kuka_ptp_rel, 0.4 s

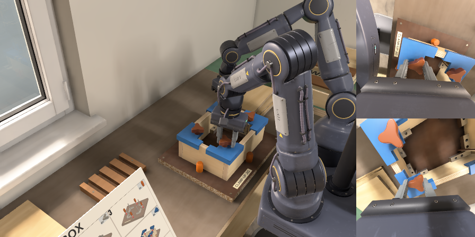R joints -9 34 13 99 -30 60 -120, 454 -98 140, -1 0 -100, 36 93 0, 39. L joints -47 22 -23 122 -13 48 136, 337 89 139, 0 0 -100, 98 19 0, 39. Torso joints 465. Base. Camera -67 907 908, 48 -64 -60, -80 -60 1

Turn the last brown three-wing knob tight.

R: PTP_REL {A1 -7.05, A2 -0.95, A3 -8.83, A4 1.05, A5 4.72, A6 -2.64, A7 39.73}
R: GRIP(23.5)
L: PTP_REL {A1 8.95, A2 -1.22, A3 9.78, A4 0.13, A5 -4.53, A6 0.98, A7 -44.13}
L: GRIP(24.0)
